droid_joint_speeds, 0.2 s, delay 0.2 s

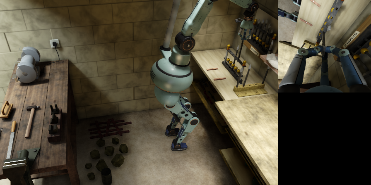R joints -3 9 99 -1 60 4, 459 22 1053, 5 0 -100, 100 -1 5, 4, tips 0 -13 146, 7 4 145, -8 4 145. Torso joints 242. Base. Camera -709 -1612 1963, 16 77 -62, 98 -20 0

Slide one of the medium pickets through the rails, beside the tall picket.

[0.00, 0.14, 0.11, 0.00, -0.25, 0.01, 0.99, 0.000, 0.000, 0.000, 0.000, 0.000, 0.000, 0.000, 0.000, 0.000, 0.000, 0.000, 0.000, 0.00]
